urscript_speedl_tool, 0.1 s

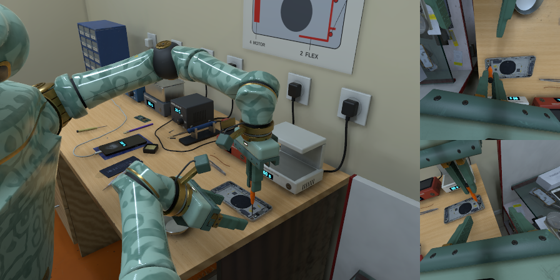R 28 447 549, 73 56 39, 48 -1 -88, 80. L 88 436 628, 0 100 0, -40 0 92, 10. Base. Camera 529, -1 46 89, 100 2 0

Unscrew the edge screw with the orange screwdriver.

speedl(in_tool([0.000, 0.000, 0.000, 0.00, 0.00, 0.00]), a=5) # right
rq_move(69) # right
speedl(in_tool([0.003, 0.002, 0.010, 0.00, 0.00, -1.96]), a=5) # left
rq_move(255) # left
set_base([0.000, 0.000, 0.00])
